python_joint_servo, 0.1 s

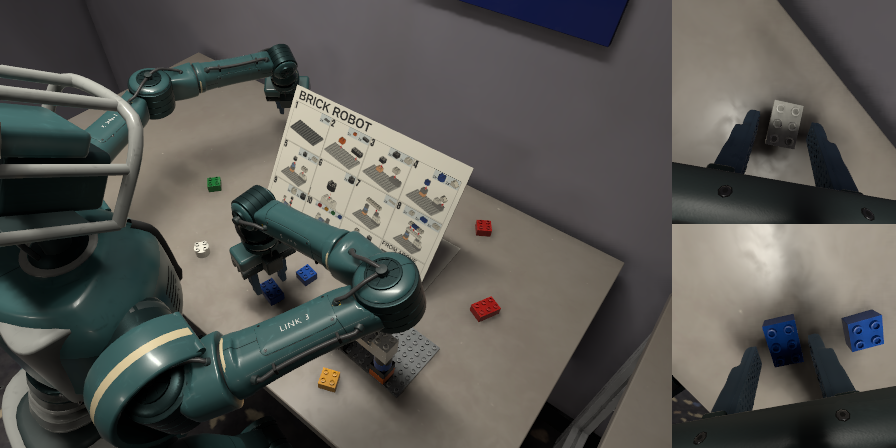R joints 105 24 -101 124 -81 79 13, 308 -42 44, 0 -1 -100, 100 -8 0, 46. L joints 96 31 -104 45 80 -75 65, 678 383 53, 27 29 -92, 74 -67 1, 46. Torso joints 261. Base. Camera 48 -581 856, 42 52 -74, 77 -64 -2
right.servo_j([1.837, 0.411, -1.760, 2.173, -1.413, 1.375, 0.232])
right.gripper.move(0.046)
left.servo_j([1.676, 0.539, -1.812, 0.787, 1.399, -1.307, 1.126])
left.gripper.move(0.046)
torso.move(0.261)
base.move(0.000, 0.000, 0.000)

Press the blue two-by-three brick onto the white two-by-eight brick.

right.servo_j([1.799, 0.404, -1.799, 2.178, -1.474, 1.347, 0.248])
left.servo_j([1.676, 0.540, -1.812, 0.789, 1.399, -1.307, 1.127])
